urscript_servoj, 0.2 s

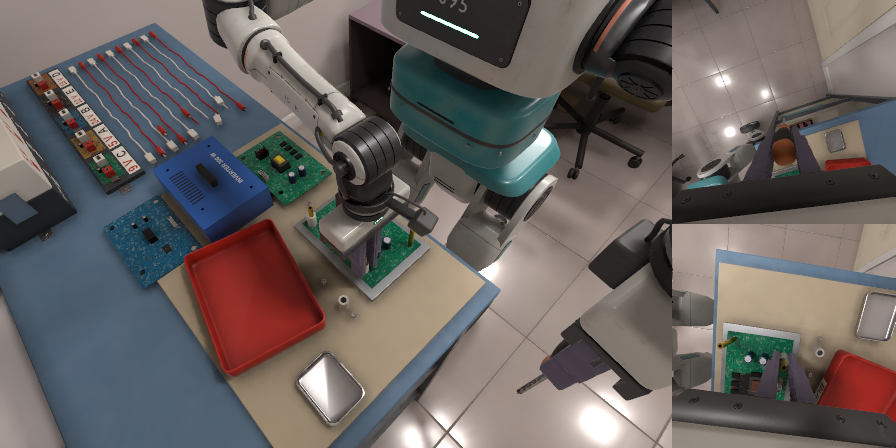R joints 92 -2 -99 85 93 -82 -3, 394 85 51, 0 0 -100, 100 0 0, 16. L joints 142 64 -125 102 114 -99 114, 406 362 253, 0 0 -100, 98 -18 0, 29. Torso joints 319. Base. Camera 615 302 614, -35 -45 -82, -74 67 -5
servoj([1.6107, -0.0368, -1.7194, 1.4908, 1.6231, -1.4250, -0.0532]) # right
rq_move(224) # right
servoj([2.4848, 1.1115, -2.1746, 1.7885, 1.9849, -1.7309, 1.9849]) # left
rq_move(198) # left
set_torso([0.319])
set_base([0.000, 0.000, 0.0000])

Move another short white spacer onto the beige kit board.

servoj([1.6509, -0.0330, -1.7046, 1.4987, 1.6602, -1.4407, -0.0538]) # right
rq_move(255) # right
rq_move(255) # left
set_base([0.000, 0.000, -0.0003])
